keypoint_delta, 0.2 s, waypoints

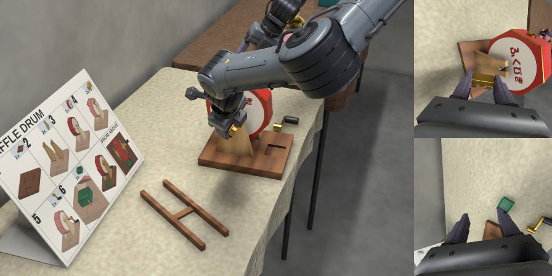R 120 637 1412, -50 86 9, 87 49 6, 62. L 55 655 1069, 10 79 61, 55 -56 63, 47. Base. Camera 814, 0 54 84, 100 0 0

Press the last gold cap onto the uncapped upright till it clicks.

R500500500500498501499499501 L499497512530450517514442575 B500500500
